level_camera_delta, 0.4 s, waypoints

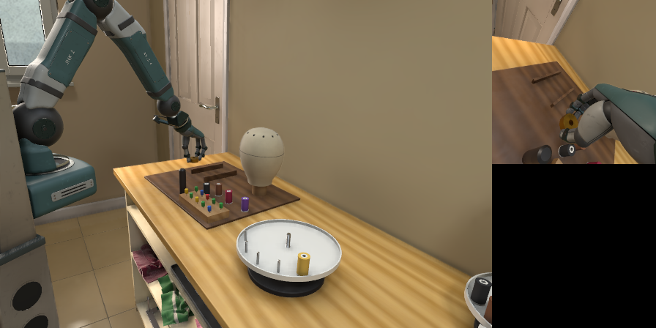R -182 371 1171, 0 100 0, 66 0 75, 27, tips 15 24 124, 25 65 126, 7 66 125. Camera 1308, 1 32 95, 100 -3 0

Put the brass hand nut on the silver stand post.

R593462384499534500485t501521494i498490497m500491496
